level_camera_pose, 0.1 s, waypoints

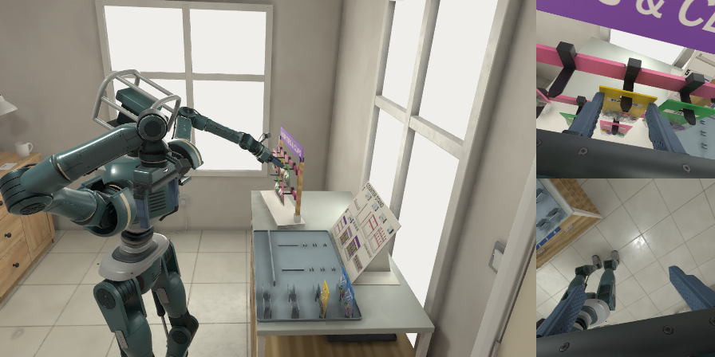R -240 424 797, 1 100 0, -32 0 -95, 110. L 80 654 1769, 80 57 19, 23 0 -97, 56. Base. Camera 933, 1 38 92, 100 -3 0
R440606449501600500468500405110 L520664692580557519523500403056 B500500500

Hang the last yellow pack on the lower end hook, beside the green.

R440606449500600500468500405110 L519663692580557518523500403056
